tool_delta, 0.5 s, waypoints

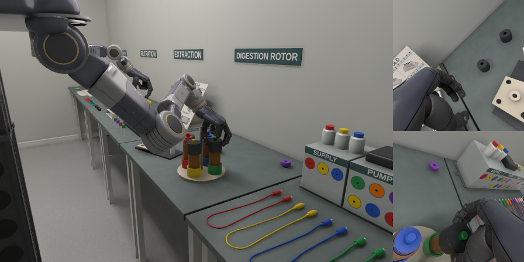R 68 328 949, 1 100 0, 97 -1 -25, 45, tips 2 15 123, 25 74 125, 7 78 125, -10 43 56, -22 42 51. L -266 214 1313, 0 100 0, -93 0 -36, 23, tips 15 -28 124, 24 -66 125, 6 -66 125, -10 -40 66, -22 -39 60. Base. Camera 1245, 0 29 96, 100 1 0

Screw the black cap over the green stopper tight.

R499499500500500500514t509494501i499509500m499506501r500498505l501498506 L500501500500500500499t500500500i500501500m500500500r500500500l500500500 B500500500
